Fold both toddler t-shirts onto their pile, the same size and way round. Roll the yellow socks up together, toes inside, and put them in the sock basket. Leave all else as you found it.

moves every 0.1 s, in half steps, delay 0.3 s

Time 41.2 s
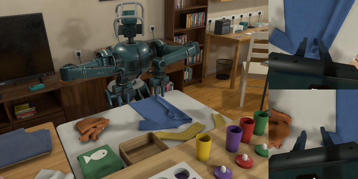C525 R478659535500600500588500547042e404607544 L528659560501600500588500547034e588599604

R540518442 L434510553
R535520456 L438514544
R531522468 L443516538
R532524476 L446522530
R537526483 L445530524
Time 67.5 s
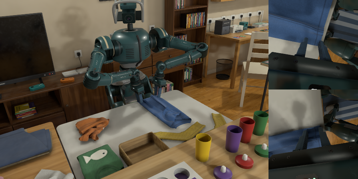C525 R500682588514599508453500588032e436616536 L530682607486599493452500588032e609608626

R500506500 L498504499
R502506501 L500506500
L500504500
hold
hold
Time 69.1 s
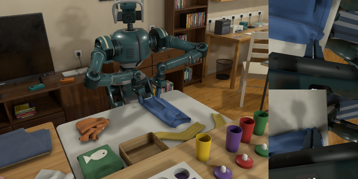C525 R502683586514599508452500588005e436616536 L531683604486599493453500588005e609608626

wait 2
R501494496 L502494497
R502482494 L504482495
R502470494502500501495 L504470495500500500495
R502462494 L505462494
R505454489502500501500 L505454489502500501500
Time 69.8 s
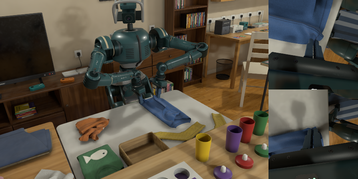C525 R502682585514599507452500588005e436614536 L532682604486599493453500588004e609607626

R509448484503500502500 L506448485503500502500
R512444479 L511444478503500502500
R514442473502500501500 L514442473e507456507
R517442466503498502500e497476498 L519440467503500502500e506454509
R521444461e502460497 L521442461
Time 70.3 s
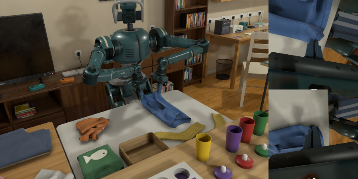C525 R504670582513599510453498588003e435607534 L533670601485599494453498588003e611598628

R525448456503500502500e505458496 L525446456503502502500
R525454456503500502500 L525454456503502502500
R516474472 L516472472
hold
R500500500 L500500500
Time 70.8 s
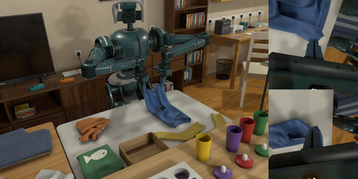C525 R509654572511599512452494588003e435597534 L539654590483599497454495588003e612589630

hold
R500500500
hold
hold
L499502502
hold
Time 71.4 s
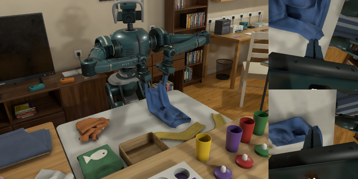C525 R510652569511599513452494587003e435597534 L540652588483599498454494588003e612588630

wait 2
R511484478 L512482477503500500500
R525470456502500501500 L525466452504500501500
R531468444504498501500 L531466441504500501500
R532476442503498502500 L532476442504500501500
R532482439503500502500 L533482440
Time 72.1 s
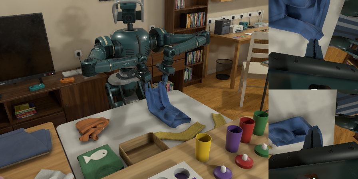C525 R513649565510599513452493587003e436596533 L542649583483599499454493588003e612587629

R533488440 L533488440502500501500
R535496439502500501500 L533498440503500502500
R532504439502500501500 L532504439503500502500
R532512439502500501500e532500501 L533510440502502501500
R532516442502500501500e533500502 L532516442502500501500
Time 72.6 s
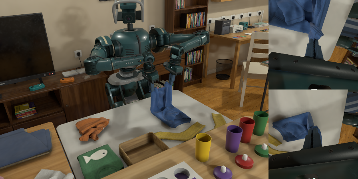C525 R521644550509598517451490587003e442595533 L550644569482598502454490588002e609587624

R532522442502500501500 L531524444503500502500
R531530444503498502500 L531528444e478514469
R529536447 L529534447502500501500e475512467
R526542450502500501500 L528542451503500500500
R524548453503500500500 L526548454503500500500
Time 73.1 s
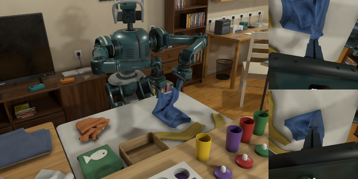C525 R530650533506598520451485586003e452596534 L560649551479598506455485588002e603591616

R523550458503500500500 L523550458502500501500
R519552467502500501500 L519552467502500501500
R516552472 L516552472502502501500
R512548477502500501500 L512550479502502501500
R509546484 L509546484502500501500
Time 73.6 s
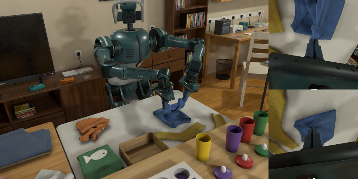C525 R536662521505597523451482585003e464603537 L566662539478597508455482588002e595598607

R508540489 L507540487
R504536491502500501500 L504536491503500500500
R503530492 L505530494
R502526497 L502526497
R501518498 L501518498
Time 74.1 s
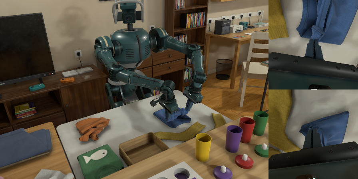C525 R538673517504597524451481585003e472609541 L568673535477597510456481588002e589605602

R501512498 L500514497
R501508498
L500504500502500501500
hold
hold
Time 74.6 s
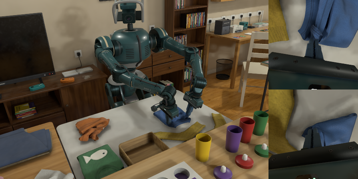C525 R539679516504597525451480585003e475612543 L569679534478597511456480587002e586608601

hold
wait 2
R494488508 L496488509
R489476519e465482480 L490476520498500499500
R485470524 L487468525
R484468528500500500500 L486468527499500502500
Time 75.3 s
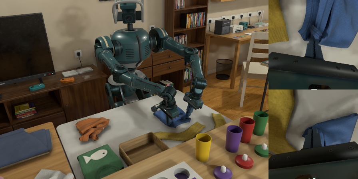C525 R538678517504597525451480585003e474611542 L568678535477597511456479587002e587607602

R482466531500500500500 L483466530499500502500
R481464533 L481466533498500499500
R480464535498500499500 L481464533498500499500
R479464536 L481464536497500500500
R477462538 L479462539
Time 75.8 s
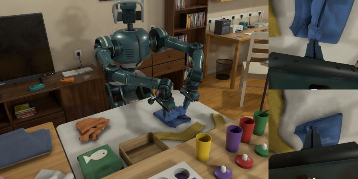C525 R534668525505597524451481585003e462606537 L564668544478597509456482588002e597601609

R475460544500500500500 L474462546498500499500
R471460553498500499500e454474492 L470458552498500499500
R467458560497500498500 L467456560498500499500
R465456561 L466458564498500499500
R467460560497500500500 L468462561498500499500e521474532
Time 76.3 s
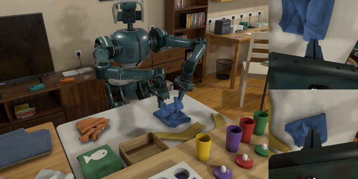C525 R527657537506598521451485586003e450601534 L557657556479598506455485588002e604595617

R473470547497500500500 L474470546498500499500e512476521
R483480530498500499500 L483480530498500499500
R496496505503500500500 L496498505
R511510481504500501500 L510510480503500502500
R524524460505498504500 L521524461506500505500
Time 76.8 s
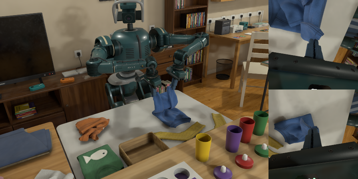C525 R520649549507598518451488586003e442596533 L550650568480598504455488588002e609589624

R530532448505498504500 L529530450505500504500
R531536444503500502500 L533536445504502501500
R530538445503500502500 L531538444504502501500
R527538453503498502500 L524538453503500502500
R521538464503498502500 L521538464503500502500
